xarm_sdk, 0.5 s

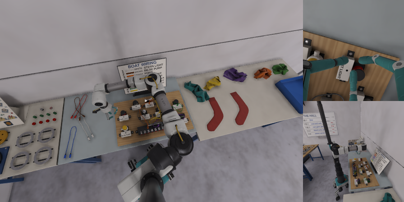R 531 0 134, 3 -2 -100, 81 -59 4, 24, tips 0 -18 200, 16 9 199, -16 9 199. Base. Camera 34 -49 1099, 38 -27 -89, -59 -81 0
arm.set_servo_cartesian([531.3, 0.0, 134.2, 177.8, 0.1, 53.8])
arm.set_gripper_position(116)
arm.move_thumb(0.0, -18.1, 199.6)
arm.move_index(15.8, 9.4, 199.4)
arm.move_middle(-16.0, 9.1, 199.1)
base.move(0.0, 0.0, 0.0)

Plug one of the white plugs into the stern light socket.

arm.set_servo_cartesian([531.3, 0.4, 134.4, 177.8, 0.1, 53.8])
arm.move_thumb(0.0, -18.1, 199.5)
arm.move_index(15.7, 9.3, 199.3)
arm.move_middle(-15.8, 9.6, 199.0)
base.move(90.0, 92.9, 5.6)
